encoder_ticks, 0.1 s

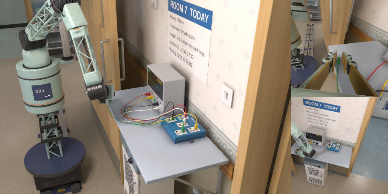R joints -21 57 101 38 77 16, 494 396 55, -80 33 -50, 39 92 0, 21. Torso joints 214. Camera 2124 82 883, -84 28 -46, 33 94 -2
1808,2693,3198,2481,2926,2225,21,214

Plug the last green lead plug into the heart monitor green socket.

1808,2697,3197,2481,2923,2223,21,214
